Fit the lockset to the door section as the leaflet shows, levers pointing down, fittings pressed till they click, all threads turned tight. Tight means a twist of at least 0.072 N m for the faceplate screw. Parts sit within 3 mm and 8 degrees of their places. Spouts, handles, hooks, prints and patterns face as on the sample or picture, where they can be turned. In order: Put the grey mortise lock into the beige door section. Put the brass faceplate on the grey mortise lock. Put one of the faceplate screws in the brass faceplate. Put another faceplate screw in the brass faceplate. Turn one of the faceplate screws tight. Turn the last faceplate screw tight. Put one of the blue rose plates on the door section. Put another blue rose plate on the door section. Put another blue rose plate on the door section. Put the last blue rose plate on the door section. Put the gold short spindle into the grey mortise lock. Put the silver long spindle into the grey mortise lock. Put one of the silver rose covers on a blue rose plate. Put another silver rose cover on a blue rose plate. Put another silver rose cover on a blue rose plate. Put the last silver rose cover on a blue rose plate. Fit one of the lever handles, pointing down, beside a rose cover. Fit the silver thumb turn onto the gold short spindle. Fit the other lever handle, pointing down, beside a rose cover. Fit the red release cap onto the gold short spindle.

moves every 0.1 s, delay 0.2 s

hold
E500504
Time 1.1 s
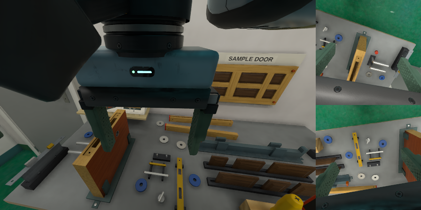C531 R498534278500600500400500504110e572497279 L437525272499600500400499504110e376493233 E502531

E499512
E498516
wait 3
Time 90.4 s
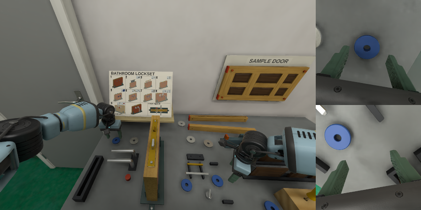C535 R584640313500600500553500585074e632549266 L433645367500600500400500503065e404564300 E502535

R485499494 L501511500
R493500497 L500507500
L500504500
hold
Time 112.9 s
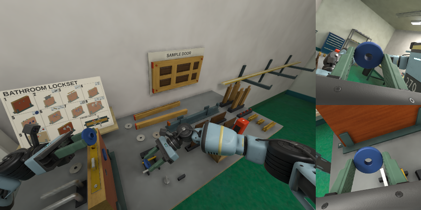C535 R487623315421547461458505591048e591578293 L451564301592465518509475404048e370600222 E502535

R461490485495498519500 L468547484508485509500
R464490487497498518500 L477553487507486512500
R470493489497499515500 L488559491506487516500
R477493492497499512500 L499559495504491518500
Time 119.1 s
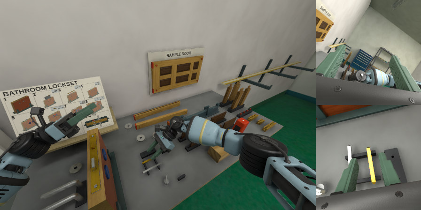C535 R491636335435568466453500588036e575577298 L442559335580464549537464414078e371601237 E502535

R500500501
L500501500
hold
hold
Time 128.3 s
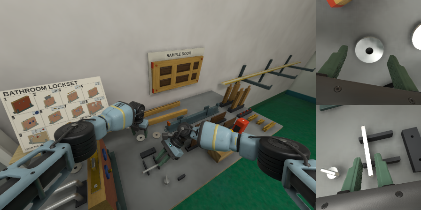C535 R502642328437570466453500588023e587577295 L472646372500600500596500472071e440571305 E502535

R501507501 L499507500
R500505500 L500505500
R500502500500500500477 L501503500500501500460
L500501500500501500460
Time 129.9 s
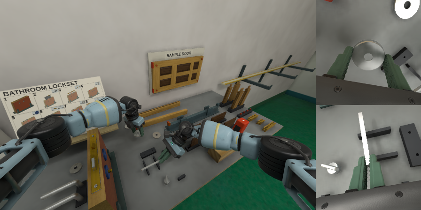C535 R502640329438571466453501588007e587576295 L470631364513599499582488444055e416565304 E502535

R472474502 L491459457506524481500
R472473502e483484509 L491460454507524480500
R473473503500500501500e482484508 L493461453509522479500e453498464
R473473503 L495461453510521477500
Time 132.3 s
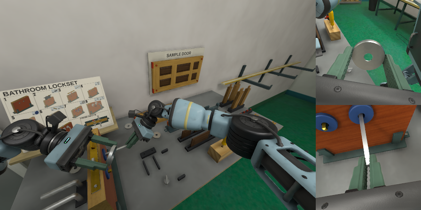C535 R465610329437570467453499588007e562561303 L468575294595529490487508401055e357561249 E502535

hold
hold
R492500495
R484500491
R481500489
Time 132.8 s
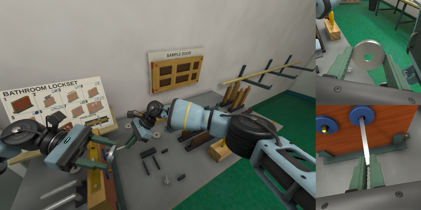C535 R465610329437570467453499588007e561561303 L468575294595529490487508401055e357561249 E502535

R480500488
R481500489
R481500489
R483500489
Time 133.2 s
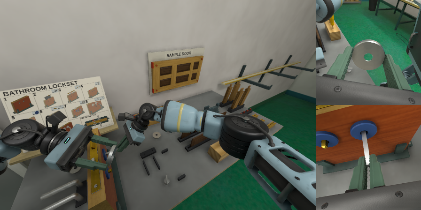C535 R456610324437570467453499588007e557561303 L468575294595529490487508401055e357561249 E502535

R485500490
R491500493
hold
hold
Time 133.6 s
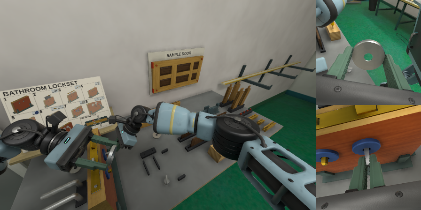C535 R449610321437570468453499588007e551561302 L468575294595529490487508401055e357561248 E502535

hold
R501501498499499500519
hold
hold
hold
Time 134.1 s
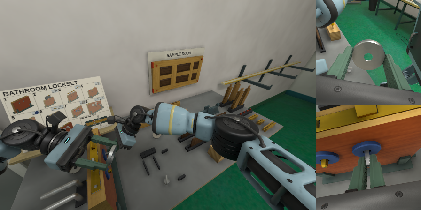C535 R449610320437570467453499588014e550561302 L468575294595529490487508401055e357561248 E502535

R503496503500500500540
R509489506500500500540
R519489506500501499538e517488503
R531495503500502498500
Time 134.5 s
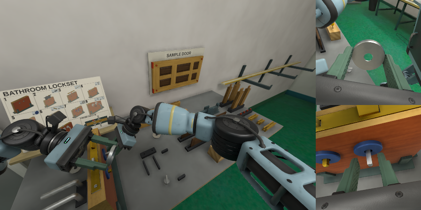C535 R449610320437570466453500588040e551561302 L468575294595529490487508401055e357561249 E502535

R544502499500502496500
R556507495500502495500
R562509494501503495500
R564511493502503495500
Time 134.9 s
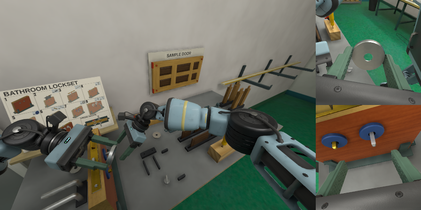C535 R462607322439572468455501589078e563557303 L468575294595529490487508401055e357561249 E502535

R564511492502503494500e554489487
R564512492502503494500e551487484
R564512493503503494500
R564513493503503493500
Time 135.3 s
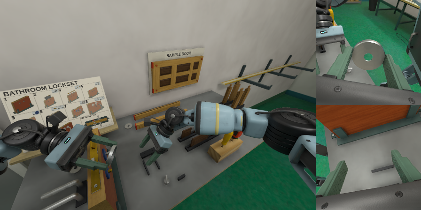C535 R493612318444578474460502592078e593552298 L468575294595529490487508401055e357562249 E502535

R564511493503503493500
R564511492503503493500
R564512493503504492500e539492469
R564512494503504492500e536492468
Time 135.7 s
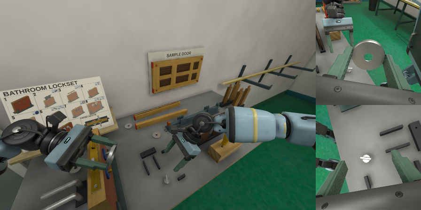C535 R520617315450584481465501594078e613549286 L468575294595529490487508401055e357561249 E502535

R562511494503504492500e533494466
R558510494504505492500
R549506496504504493500
R537508496502503494500
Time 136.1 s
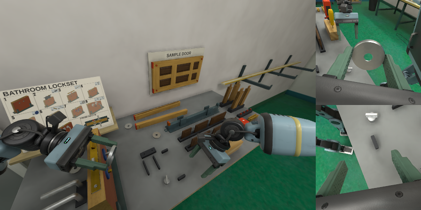C535 R548622312459590488471499596078e628547271 L468575294595529490487508401055e357561249 E502535

R522504499501502496500
R509501500
hold
hold
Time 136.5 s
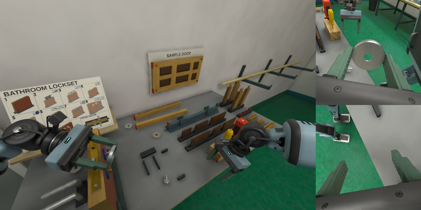C535 R561625311464593493475498597078e633547265 L468575295595529490487508401055e357562249 E502535

hold
B501502506
B503505518
B505509531
B507513542
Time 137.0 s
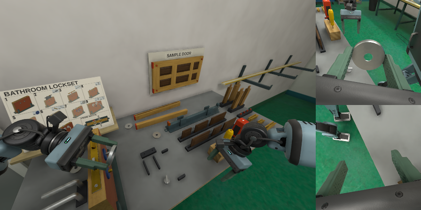C535 R561625311465593493475498597078e632547265 L468575295595529490487508401055e357562249 E502535

B509517552
R499500500 B511520561
B511521568
B512522573
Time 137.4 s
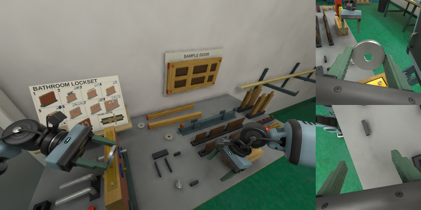C535 R561625311465593493475498597078e632547265 L468575295595529490487508401055e357562249 E502535

B512524576
B512525577
B512524576
B512522573
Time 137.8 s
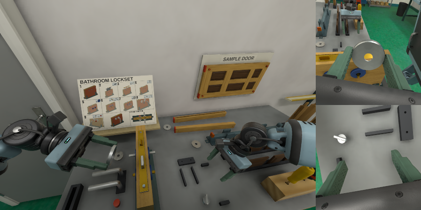C535 R561625311465593493475498597078e630547270 L468575294595529490487508401055e355561245 E502535

B511520566
B509518558
R501500499501500500500 B508515549
B507512539
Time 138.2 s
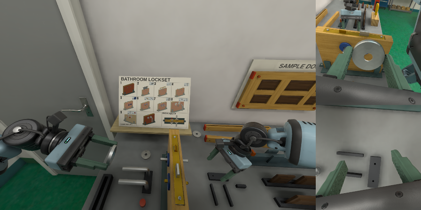C535 R562625311465593492475499597078e633547265 L468575294595529490487508401055e357561249 E502535

B505508526
B502504514
hold
hold
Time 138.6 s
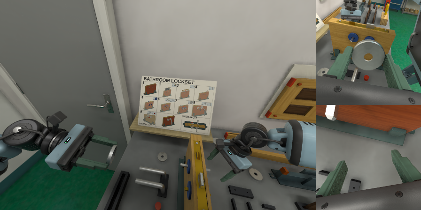C535 R562625311465593493475498597078e633547265 L468575294595529490487508401055e358561249 E502535

hold
hold
hold
hold
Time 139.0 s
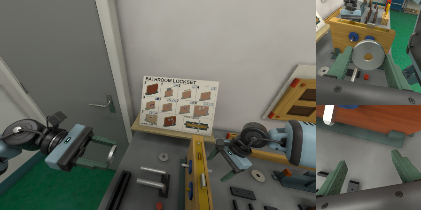C535 R562625311465593493475498597078e633547265 L468575295595529490487508401055e357562249 E502535

hold
R515504501500501497500
R531509502500503495500
R546512504500504493500
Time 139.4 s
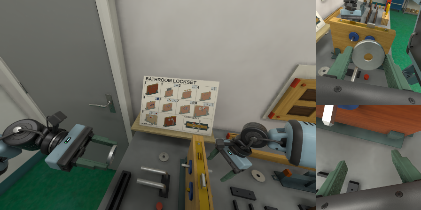C535 R564625311467594493476498597078e634547264 L468575295595529490487508401055e357562249 E502535

R556515504501504490500
R560516504501505489500e509500482
R561516504501506489500
R560515505501505490500
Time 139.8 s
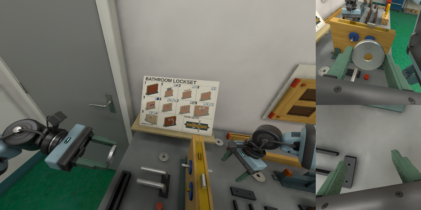C535 R586631312479598496482500598078e638549256 L468575295595529490487508401055e357562249 E502535

R559516504501505490500
R555514504502505490500
R549512503502504491500
R538509503501503493500e501499497
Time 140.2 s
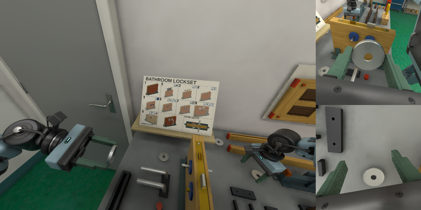C535 R612638314493600499490500600078e640550250 L468575295595529490487508401055e357562249 E502535

R525506502501502495500
R513503502
R504502500500501499500
R500500500
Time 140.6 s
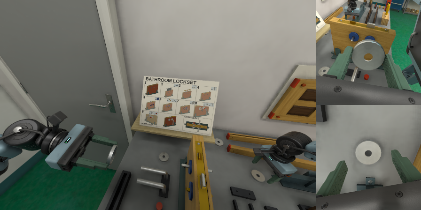C535 R623641315500600500493500600078e641550249 L468575295595529490487508401055e357562249 E502535

hold
R499501500500500500493 L501501500500500499500
R499506500 L506505502500499495500
R499513500 L512510505500498491500
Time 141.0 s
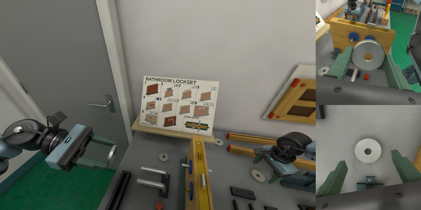C535 R624641315500600500494500600077e641551249 L468575295595529490487508401055e357562249 E502535

R499517500 L519517508501498488500
R499517500 L525523510501498486500
R500514500 L529526510501498487500
R500511499 L530527510501499489500
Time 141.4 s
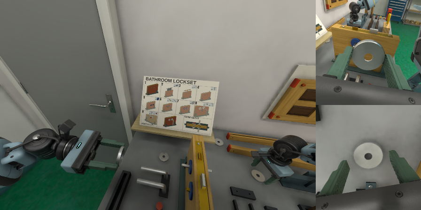C535 R623647315500600500494500600071e640553252 L476582298599511492491511401055e361573253 E502535

R500507500 L531527510501499492500
R500504500500500500460 L531528511500500493500
R500501500500500500460 L531527510500501495500
R500501500500500500460 L531527509500501497500
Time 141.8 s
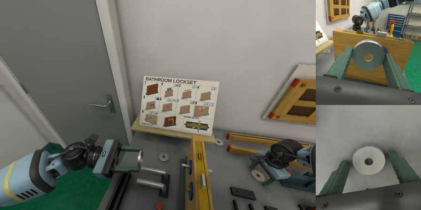C535 R623651315500600500494500600070e639554253 L490593302600497493493513401055e373591259 E502535

R500500500500500500460 L533527509500501498500e530523516
R500500500500500500490 L533526508499502499500
R500500500500500500490 L534524507499504501500
R500499500500500501490 L533522505499504503500
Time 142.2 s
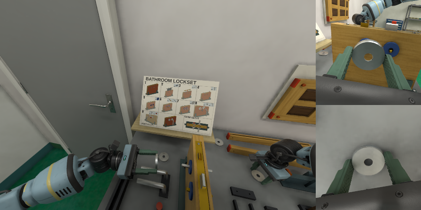C535 R623651315500600500494500600055e639554253 L502604305599493491492513401055e383600264 E502535

R499490500500500503500 L530518502499504504500
R496481500500500507500 L525513500499505504500
R484481499501501517500 L519508499499504504500
R472486496501503526500 L513504499499503504500
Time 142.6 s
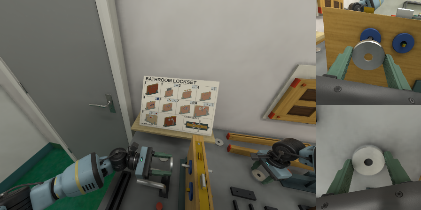C535 R622647315495600500494499600054e640553250 L517613307599497483484511402055e398605273 E502535

R459485494501503531500 L507502499499502502500
R450481493501503532500
R444477491501504533500
R440474489501504533500 L499499500
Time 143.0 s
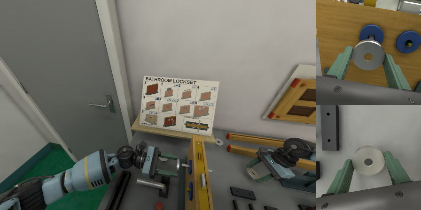C535 R606640313454589503499496600054e642555244 L521614306598500480480509402055e401605276 E502535

R440473488502504533500
R440472487503505533500
R443471486504505533500e501506493
R446471485505504532500e500507498
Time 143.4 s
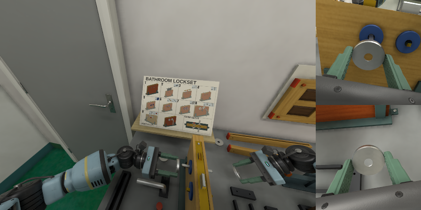C535 R584629309422562509506494600054e643557241 L521614306598500480480509402055e401605276 E502535

R451473486505504530500
R458476487505503528500
R470481490505503522500
R481488492503502516500
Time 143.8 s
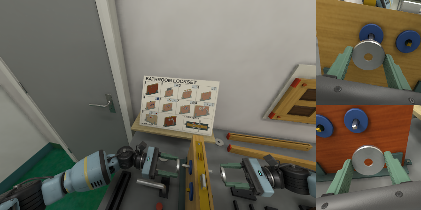C535 R560616302403515518517492598054e643561239 L520613306598500480480509402055e401605276 E502535

R490493496502501508500
hold
hold
hold
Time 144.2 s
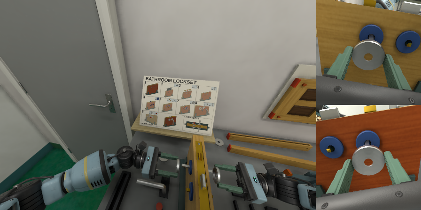C535 R554612300402500520520491598054e642564240 L520613306598500480480509402055e401605276 E502535

R494492501500500501500 L506491498500502500500
R488486503500501501500 L512483496501503499500
R486489504 L515486495
R486496503 L516495496500501500500
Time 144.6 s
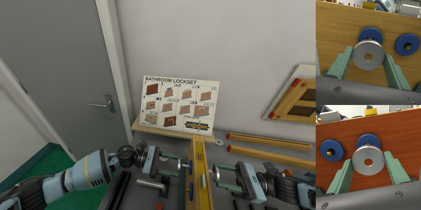C535 R552609301402499521521491597054e642564240 L523610305598500478478510403055e402603278 E502535

R485499503 L516499497
R485500503 L515500497
R487500502 L513501498
R490500502 L511500498
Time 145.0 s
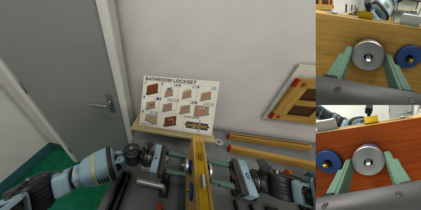C535 R546608302402499521521491597054e641565242 L529609304597500477477510403055e406604280 E502535

R494500501 L506500499
hold
R496500500
hold
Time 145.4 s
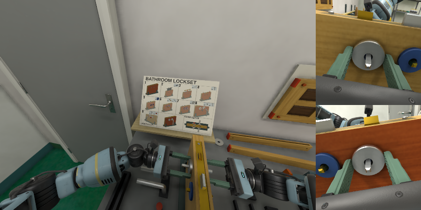C535 R544608303402499521521491597054e640566244 L532609303597500477477510403055e409604281 E502535

R495500500 L505500500
R491500501 L509500499
R487500502 L514500498
R484499502 L517500497
R483499502 L519500497
R482499502
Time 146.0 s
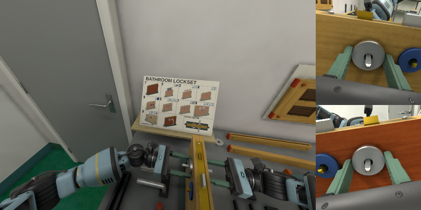C535 R544608303402500522522491597055e641567244 L532609304597500477477510403055e409604281 E502535

hold
L519500497
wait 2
R492499500e497500507 L509500499e504497503
R500499499 L500500501
R502500498 L498500501
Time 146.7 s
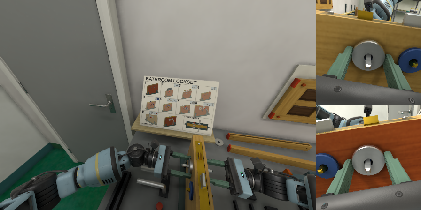C535 R543608303402500522522491597054e641566244 L532609303597500477477510403055e409604282 E502535

hold
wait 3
R502500498500499500520 L498500501500499500519
hold
hold
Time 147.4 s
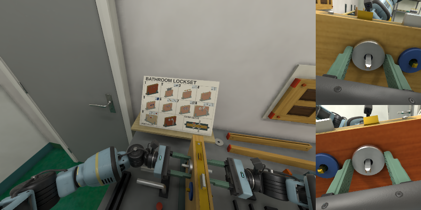C535 R543609303402500522522491597054e640566244 L532609303597500477477510403055e409604282 E502535

hold
R506500500499500500504 L495500501500500502504
R515501499497500499500 L485501502502501505500
R526506505493501493500 L483503503507502511500
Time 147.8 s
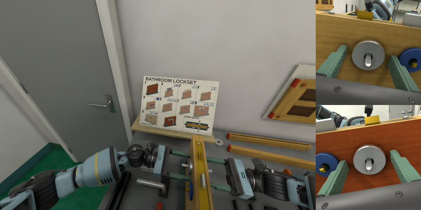C535 R544609303402500521521491597074e641566244 L531609304597500477478510403074e408604281 E502535

R535513515488502486500 L489506502513504518500
R541517526485504480500 L495506503518507523500
R543521534484507477500 L496509505519509524500
R542521540484510476500 L494509508520512523500
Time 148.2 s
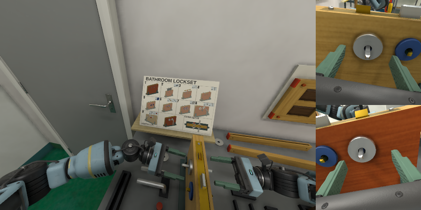C535 R554611305403512522522499598078e643561241 L526610304595518475473516405078e403593287 E502535

R540520542485512476500 L492510510520514522500
R536519543485514477500e494483524 L491511512520516521500
R533519542486516478500e490480532 L490512512520518521500
R530517542486517478500e487481534 L489513515519519520500
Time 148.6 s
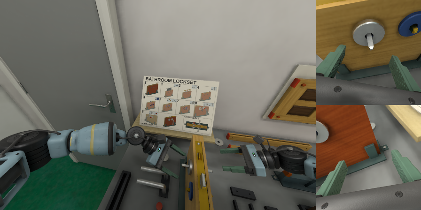C535 R572620321417550526536511592078e642556244 L523615308578556472450530419078e407571300 E502535

R527516541486518479500e483487537 L488513518518521518500
R523516540486519480500e480492538 L487516519517522517500
R519516539486520480500e474494542 L487517522516523517500
R516517537485520481500e468497545 L486520524516524517500
